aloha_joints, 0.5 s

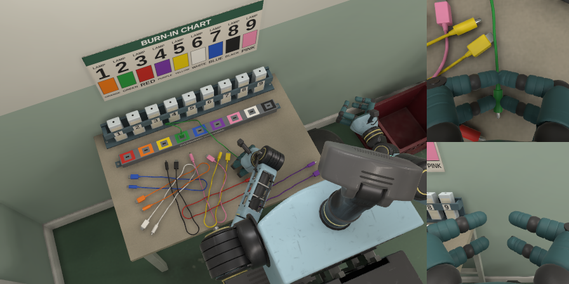R joints -53 41 12 124 83 20 46, 420 -367 976, 100 0 -9, 0 -100 0, 23, tips 19 -20 109, 19 20 109, -19 19 109, -19 -19 109. L joints 3 -4 -45 92 -27 -87 159, 411 20 804, 42 20 -88, 42 -91 0, 0, tips 19 6 107, 19 -5 106, -19 -10 107, -19 11 108. Torso joints 771. Base. Camera -39 297 2125, 39 -14 -91, -37 -93 -1
[0.050, -0.074, -0.793, 1.607, -0.474, -1.525, 2.776, 0.00, 0.019, 0.006, 0.107, 0.019, -0.005, 0.106, -0.019, -0.010, 0.107, -0.019, 0.011, 0.108, -0.928, 0.716, 0.212, 2.168, 1.442, 0.347, 0.806, 0.20, 0.019, -0.020, 0.109, 0.019, 0.020, 0.109, -0.019, 0.019, 0.109, -0.019, -0.019, 0.109, 0.771, 0.000, 0.000, 0.000]

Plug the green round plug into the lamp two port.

[0.051, -0.075, -0.793, 1.605, -0.474, -1.524, 2.776, 0.06, 0.019, 0.014, 0.109, 0.019, -0.013, 0.108, -0.019, -0.014, 0.108, -0.019, 0.014, 0.108, -0.928, 0.716, 0.211, 2.167, 1.442, 0.347, 0.805, 0.21, 0.019, -0.020, 0.109, 0.019, 0.019, 0.109, -0.019, 0.020, 0.109, -0.019, -0.020, 0.109, 0.771, 0.000, 0.000, 0.000]
